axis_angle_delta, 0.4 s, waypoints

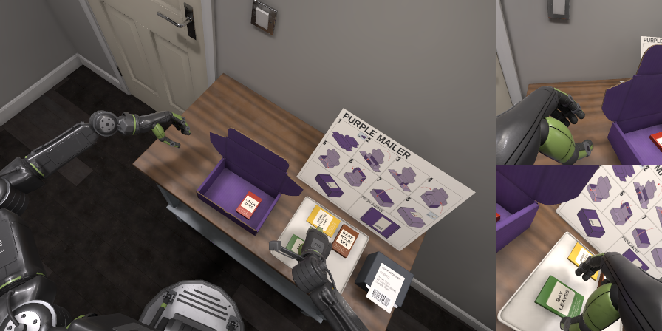R 440 -266 911, 1 -2 -100, 98 -20 1, 69, tips 15 5 125, 24 89 126, 7 89 125, -10 40 66, -22 39 60. L 595 214 1008, -3 -70 -71, -97 19 -15, 34, tips 15 -22 124, 21 -72 125, 4 -71 125, -12 -72 121, -27 -74 110. Base. Camera 219 -92 1810, 41 9 -91, 35 -93 7

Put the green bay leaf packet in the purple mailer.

right position: 0.0 0.0 -4.4; gripper: 6.9; thumb: 0.0 0.0 0.0; index: 0.0 0.0 0.0; middle: 0.0 0.0 0.0; ring: 0.0 0.0 0.0; little: 0.0 0.0 0.0
left position: 0.0 0.1 0.0; gripper: 3.4; thumb: 0.0 0.0 0.0; middle: 0.0 0.0 0.0; ring: 0.0 0.0 0.0; little: 0.0 0.0 0.0
base: 0.0 0.0 0.0
